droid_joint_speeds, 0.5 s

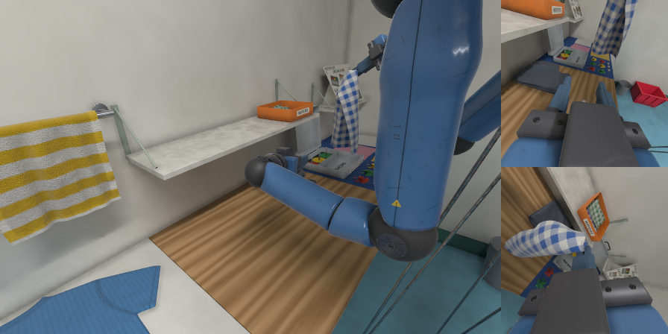R joints -11 24 139 10 -107 -84, 556 -89 1352, 77 31 -56, 57 5 82, 2. L joints 29 -12 112 77 -83 -78, 460 183 1110, 61 -76 -19, -78 -63 2, 49. Torso joints 836. Base. Camera -193 504 1408, 89 -22 -41, -27 -96 -6

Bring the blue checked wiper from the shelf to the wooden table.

[0.00, 0.00, 0.00, 0.00, 0.00, 0.00, 1.00, -0.41, -0.07, -0.06, 0.09, 0.26, 0.01, 0.48, 0.000, 0.000, 0.000, 0.000]
